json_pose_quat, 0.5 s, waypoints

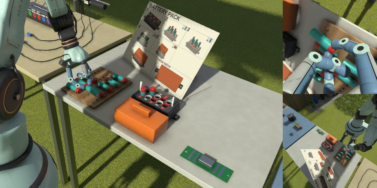R 345 102 73, -1 -44 -90, 10 89 -44, 23, tips 0 28 101, 14 4 144, -14 4 144. Base. Camera -210 -535 662, 66 45 -60, 60 -80 6
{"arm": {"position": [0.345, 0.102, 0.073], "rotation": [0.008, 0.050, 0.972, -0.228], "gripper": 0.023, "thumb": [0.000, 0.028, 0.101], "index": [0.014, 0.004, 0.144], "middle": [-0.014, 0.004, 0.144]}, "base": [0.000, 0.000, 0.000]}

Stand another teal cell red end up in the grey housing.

{"arm": {"position": [0.372, 0.054, 0.123], "rotation": [0.052, 0.352, 0.935, 0.002], "gripper": 0.008, "thumb": [0.000, 0.028, 0.102], "index": [-0.003, 0.001, 0.134], "middle": [0.004, 0.002, 0.134]}}
